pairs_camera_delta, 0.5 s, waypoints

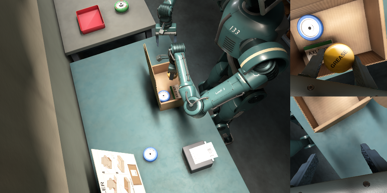R 121 -301 1453, 8 67 74, -99 -1 12, 86. L 150 -127 1387, -1 47 88, 27 -85 45, 55. Base. Camera 1290, -10 -48 -87

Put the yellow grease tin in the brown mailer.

R: position x=+0 y=+0 z=+0 | L: position x=-4 y=-28 z=+22 rotation rx=+0.8 ry=+1.3 rz=+1.5 grip=-2 | base forward=+0 left=+0 turn_left=+0.0
